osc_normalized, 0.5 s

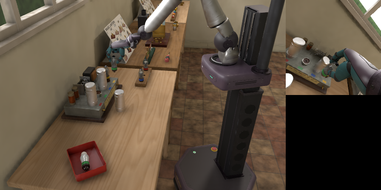R 609 -183 1056, 29 -16 -94, 88 -33 33, 26, tips 15 24 124, 25 63 125, 8 67 125, -10 43 56, -22 42 51. Base. Camera 678 1141 1641, -14 -84 -53, -98 18 -2

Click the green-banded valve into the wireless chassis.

[0.535, 0.269, -0.299, 0.000, 0.000, 0.000, 0.76, 0.006, 0.004, -0.005, 0.000, 0.000, 0.000, 0.000, 0.000, 0.000, 0.000, 0.000, 0.000, 0.000, 0.000, 0.000, 0.000, 0.000, 0.000]
